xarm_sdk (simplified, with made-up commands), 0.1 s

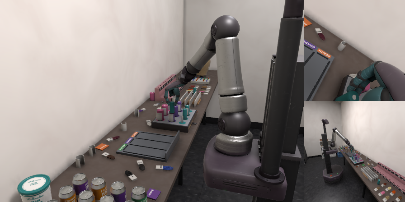R 392 -327 188, 0 1 -100, 99 -12 0, 17, tips 15 29 125, 24 61 126, 6 61 125, -10 43 56, -22 41 51. Base. Camera 55 900 642, 33 -89 -33, -94 -34 -3
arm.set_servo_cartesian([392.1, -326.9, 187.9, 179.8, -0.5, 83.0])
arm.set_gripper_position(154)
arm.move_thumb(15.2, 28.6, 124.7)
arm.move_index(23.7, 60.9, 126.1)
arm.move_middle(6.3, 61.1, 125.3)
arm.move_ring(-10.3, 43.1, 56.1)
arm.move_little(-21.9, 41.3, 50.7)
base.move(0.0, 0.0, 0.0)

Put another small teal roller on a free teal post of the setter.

arm.set_servo_cartesian([361.5, -389.1, 185.4, 180.3, -0.2, 77.0])
arm.set_gripper_position(22)
arm.move_thumb(17.8, 44.1, 120.5)
arm.move_index(22.1, 51.5, 123.0)
arm.move_middle(6.1, 55.2, 123.0)
arm.move_ring(-10.6, 42.6, 56.0)
arm.move_little(-21.4, 41.3, 50.7)
base.move(0.0, -0.2, 0.0)
